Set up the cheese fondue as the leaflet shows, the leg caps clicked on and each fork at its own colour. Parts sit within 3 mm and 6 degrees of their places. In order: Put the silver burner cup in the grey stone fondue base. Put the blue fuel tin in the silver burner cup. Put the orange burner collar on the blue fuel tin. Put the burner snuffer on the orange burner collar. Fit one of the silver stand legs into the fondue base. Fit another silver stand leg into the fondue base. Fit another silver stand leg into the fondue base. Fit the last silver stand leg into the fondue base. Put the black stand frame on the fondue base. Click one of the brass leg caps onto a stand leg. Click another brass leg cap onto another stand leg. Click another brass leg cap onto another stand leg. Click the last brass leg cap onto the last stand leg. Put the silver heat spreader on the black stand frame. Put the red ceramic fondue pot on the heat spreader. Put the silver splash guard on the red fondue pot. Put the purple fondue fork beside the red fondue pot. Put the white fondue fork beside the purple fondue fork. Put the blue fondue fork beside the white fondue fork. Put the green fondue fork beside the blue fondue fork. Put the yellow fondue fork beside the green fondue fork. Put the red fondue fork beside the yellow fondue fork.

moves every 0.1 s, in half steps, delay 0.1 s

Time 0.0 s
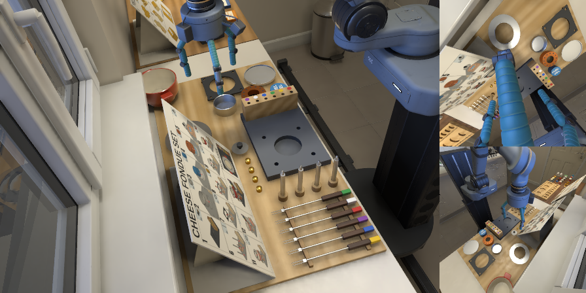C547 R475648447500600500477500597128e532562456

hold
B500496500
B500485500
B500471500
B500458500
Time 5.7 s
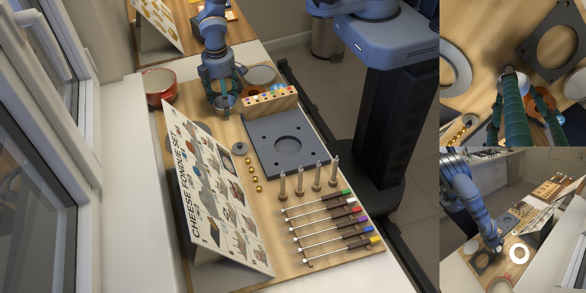C547 R475707490500600500485500599078e500580495

R500500500500500500490
hold
hold
hold
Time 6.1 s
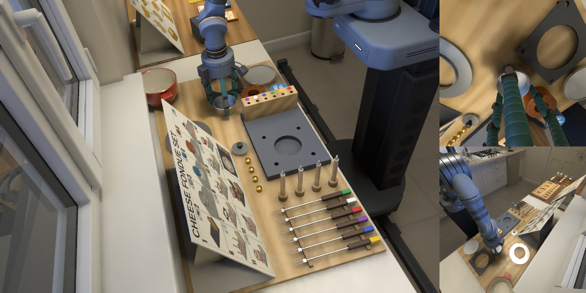C547 R475707490500600500485500599078e500580495

hold
R500490500
R500478500
R500460500
R500442500
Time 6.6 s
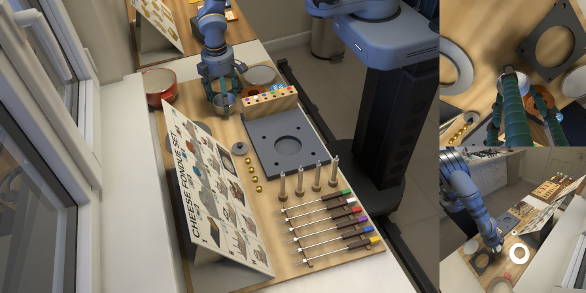C547 R475704490500600500485500599078e502579495

R502426498
R506420494
R517426481500502500500
R530438464502506500500
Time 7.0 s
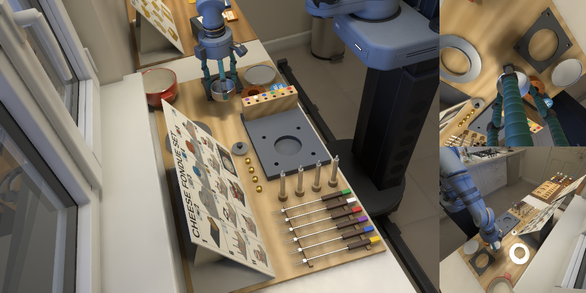C547 R476688489499600499485501599078e511569497

R545456448502508498500
R555468433500508498500
R562476427500510498500
R566480425500510498500
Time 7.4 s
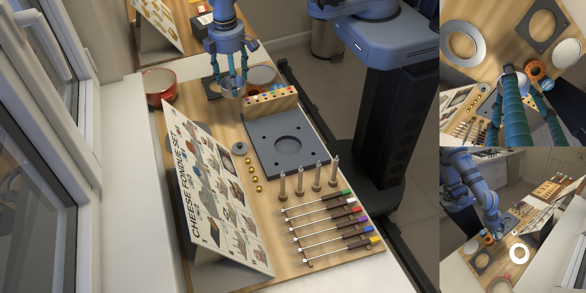C547 R487678477499600500492500600078e523562491

R566490427500510498500
R564502427500510500500
R562518427500510500500
R562528429500510498500
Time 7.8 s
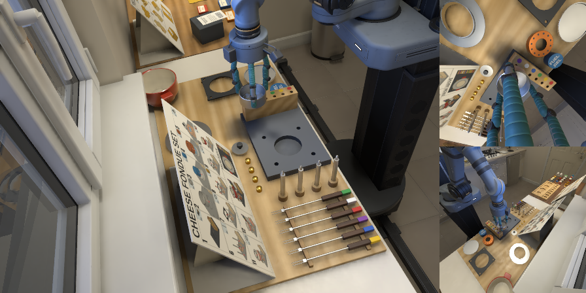C547 R501677460499600500500500600078e533559481

R562536429498510498500
R561542431498510500500
R557548437500508500500
R551550443500508500500
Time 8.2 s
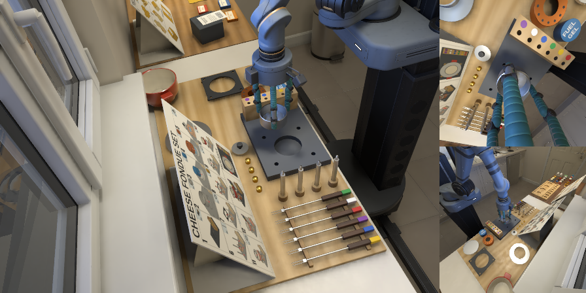C547 R514686445499600500507500600078e537561467

R538548456498506500500
R525544473498504500500
R513534487
R504522496
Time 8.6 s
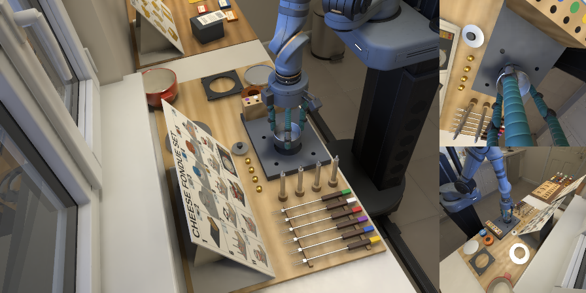C547 R522697437500600501512499599078e537567453

R500510500
R500502500
hold
hold
hold
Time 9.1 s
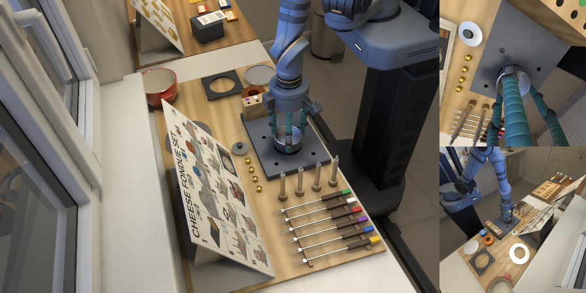C547 R522699436500600500512500599078e535570450

R500502500
R500504498
R500508498
R500508500
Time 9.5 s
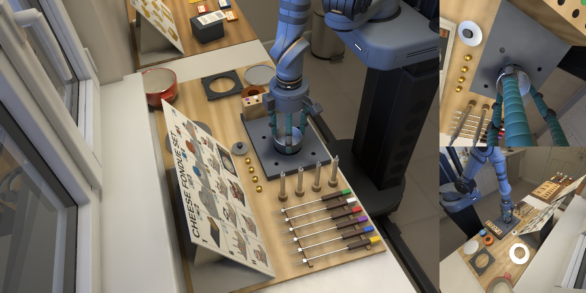C547 R522700436500600500512500599078e535570450

R500510500
R500510500
R500508500
R500508500
